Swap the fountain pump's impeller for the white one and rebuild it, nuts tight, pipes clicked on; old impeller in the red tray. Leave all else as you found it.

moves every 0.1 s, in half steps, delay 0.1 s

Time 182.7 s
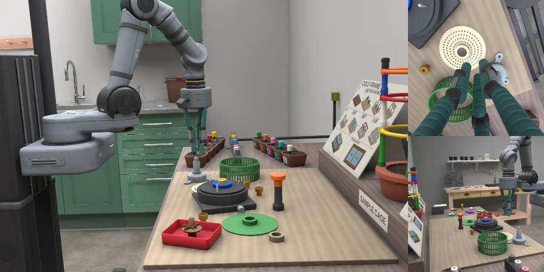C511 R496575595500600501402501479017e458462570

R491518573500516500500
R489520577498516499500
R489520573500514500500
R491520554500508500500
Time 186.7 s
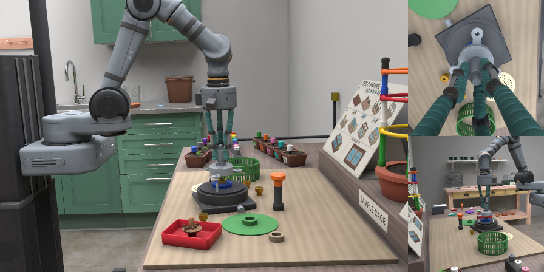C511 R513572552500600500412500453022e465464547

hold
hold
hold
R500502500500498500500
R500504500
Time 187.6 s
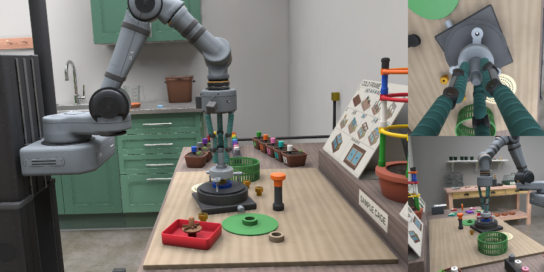C511 R513574552500600500412500453022e466465547

R498510499
R500512500
R500512500
R499510502
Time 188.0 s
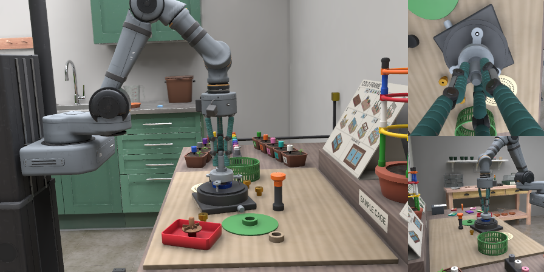C511 R513576552500600500412500452022e467466547

R500510500
R500510500
R500510500
R500512500
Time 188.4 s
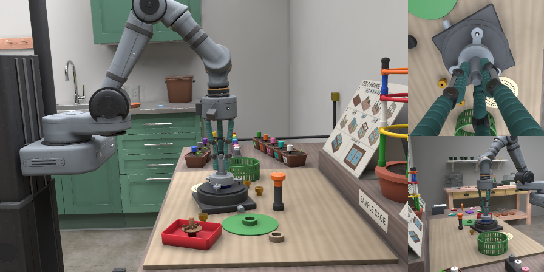C511 R513579552500600500412500453022e469466547

R500512500
R500510500
hold
hold
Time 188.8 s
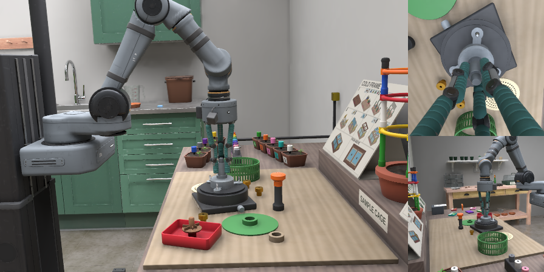C511 R513581552500600500412500452022e470467547

R500502500500500500513
hold
hold
hold
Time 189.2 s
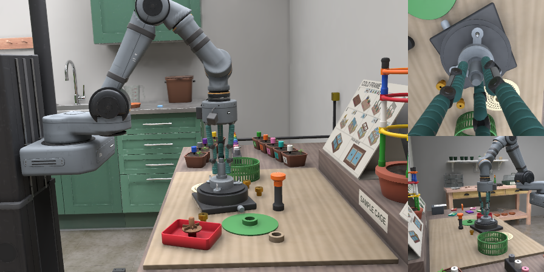C511 R513582552500600500412500452032e471467547

R500494500
R500476500
R500456500
R500440500
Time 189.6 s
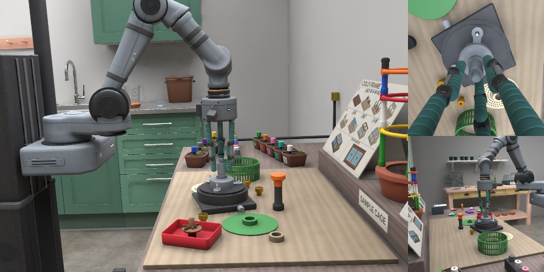C511 R513578552500600500412500453035e469466547

R505434504500504500500
R517446510500514500500
R532468518500526500500
R549492528499532502500
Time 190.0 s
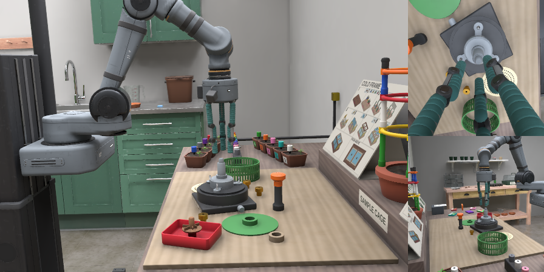C511 R516566553501600500409501459035e463464547

R564512536499532502500
R571536540500532500500
R573554541501532498500
R565566538501532498500
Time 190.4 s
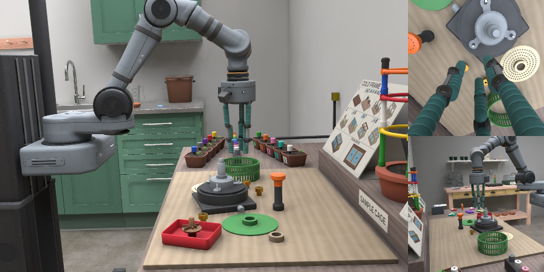C511 R529570561499600500402500482035e475469553

R557576531501532498500
R544584524501532498500
R532584518501528496500
R520570509499516496500
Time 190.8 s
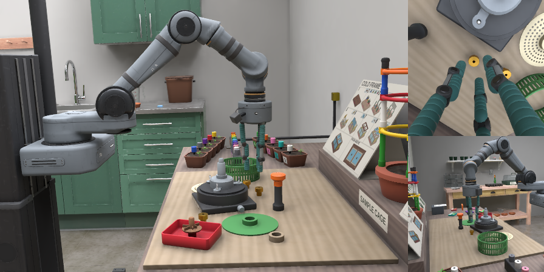C511 R540587567499600500400499506035e490480559

R509550503
R502526501501500498500
R500508500
hold
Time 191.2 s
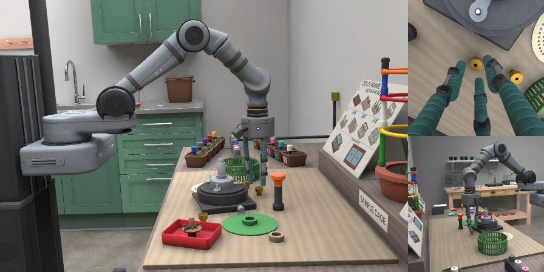C511 R542596568500600500401500511035e496486561

hold
R500514500
R500528500
R500532500
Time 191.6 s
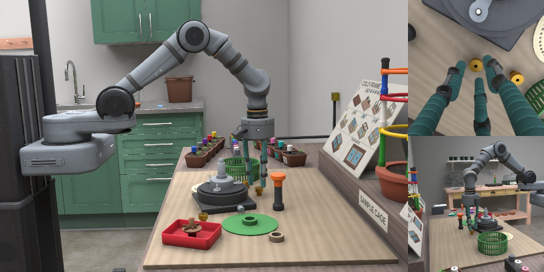C511 R542598568500600500401500510035e496487561

R500528500500502500485
R498518499
hold
hold
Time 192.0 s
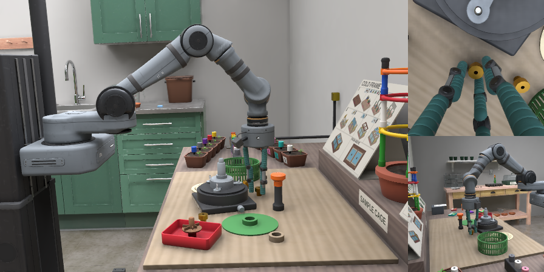C511 R542603568500600500401500511027e498490561

hold
hold
R500500500500500500495
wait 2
R500482500500516500500
R499462497500532500500
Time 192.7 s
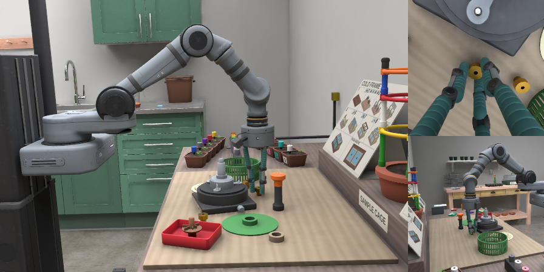C511 R542603568500600500401500511024e498490561

R492442493500538500500
R481430487500538500500
R467426473500538500500
R456432463499538502500
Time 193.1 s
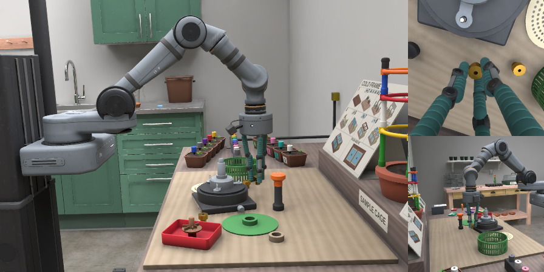C511 R540591566501600500407501537024e493482560

R450444457499540502500
R447460458499540502500
R457478466501538503500
R471492475501542503500
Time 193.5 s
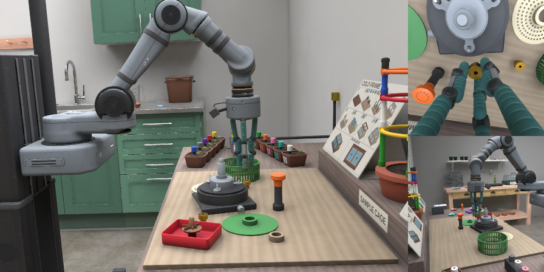C511 R530579558502600500422502563024e480472554

R486498486499568502500
R496500499499594502500
R499500502499606502500
R500500500500608500500
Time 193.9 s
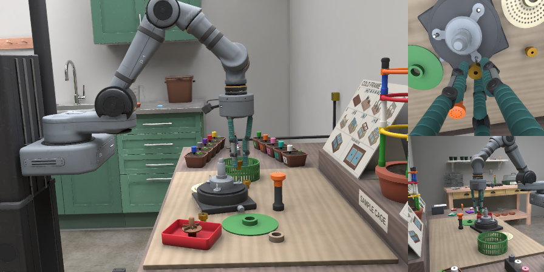C511 R526578554500600500462500593024e478470553

R500500500500610500500
R500500500500610500500
R502500501498608499500
R500500500498610499500
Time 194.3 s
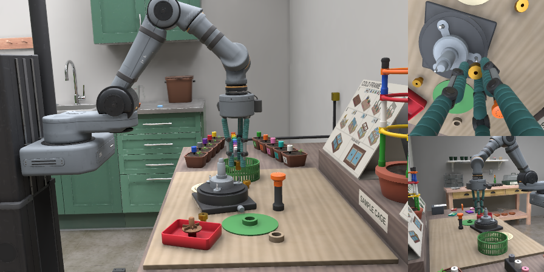C511 R526578555500600500542500591024e478470556

R500500500500610500500
R500500500500602500500
R500500500500564500500
hold
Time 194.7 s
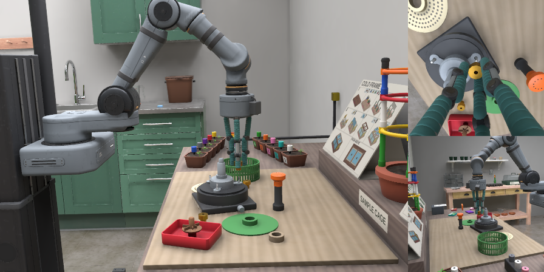C511 R526578555500600500595500532024e478470558

hold
hold
R500510500500500500500
R500520500
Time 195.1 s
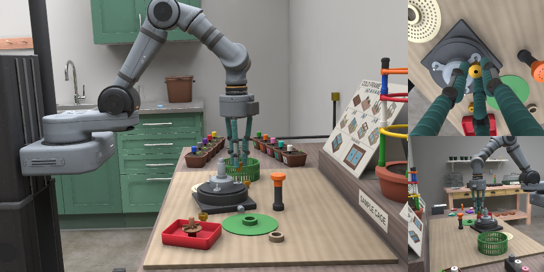C511 R526578555500600500597500523024e478470559

R500524500
R500520500
R500512500
hold
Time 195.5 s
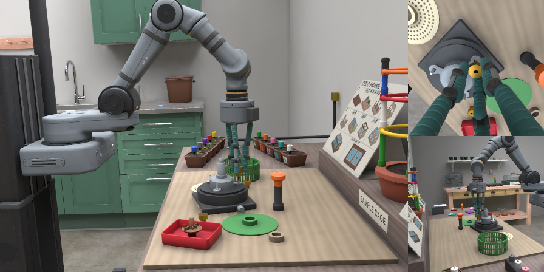C511 R526583555500600500597500523024e481471559

hold
hold
R500512500
R500524500
R500518500
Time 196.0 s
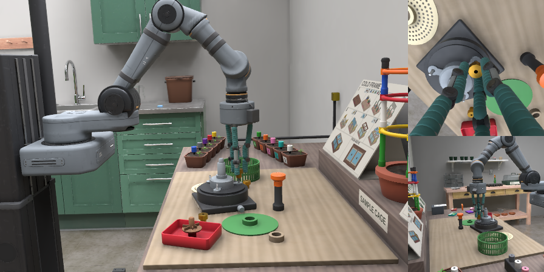C511 R526584555500600500597500523024e481472559

hold
hold
R500502500500502500510
R500500500500502500506
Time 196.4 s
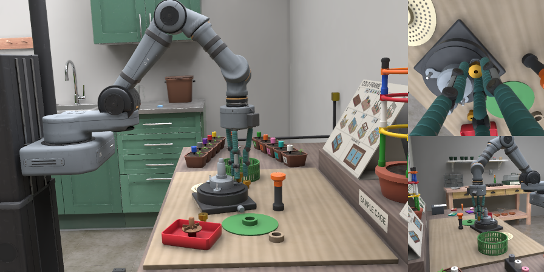C511 R526586555500600500597500523024e483473559

R500494500
R500486500
hold
R500498500501500498490
